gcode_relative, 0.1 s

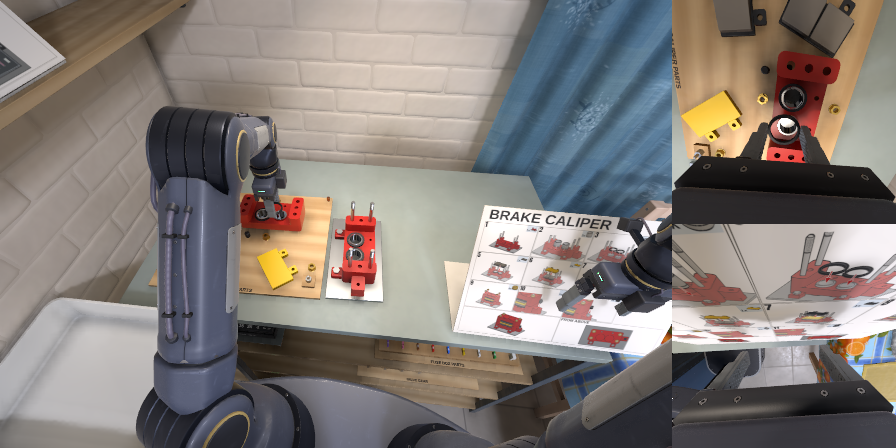R 383 -419 962, 0 0 -100, 12 -99 0, 100. L 551 291 916, -1 0 -100, 99 17 -1, 45. Base. Head 12 50. Camera 48 15 1501, 62 13 -77, 20 -98 0

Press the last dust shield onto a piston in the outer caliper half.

T2 G91 G1 X0.4 Y-1.9 Z-8.1 A0.0 B0.0 C0.0 S35.3
